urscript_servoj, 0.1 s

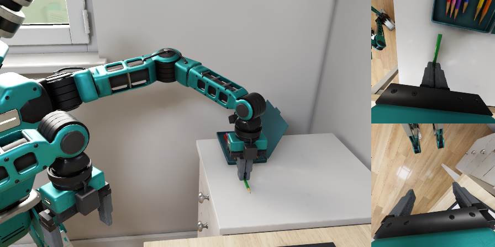R joints 100 13 -85 93 -79 97 -99, 409 10 133, 0 0 -100, 0 100 0, 94. L joints 109 64 -119 75 101 -81 -38, 486 473 35, 1 1 -100, 71 70 1, 7. Torso joints 19. Camera 834 -219 598, -55 69 -47, 78 63 0
servoj([1.7512, 0.2278, -1.4791, 1.6253, -1.3865, 1.6913, -1.7245]) # right
rq_move(0) # right
servoj([1.9037, 1.1171, -2.0781, 1.3005, 1.7607, -1.4087, -0.6569]) # left
rq_move(237) # left
set_torso([0.019])

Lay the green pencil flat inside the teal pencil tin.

servoj([1.9722, 1.2001, -2.0647, 1.3590, 1.6905, -1.4519, -0.6673]) # left
rq_move(255) # left
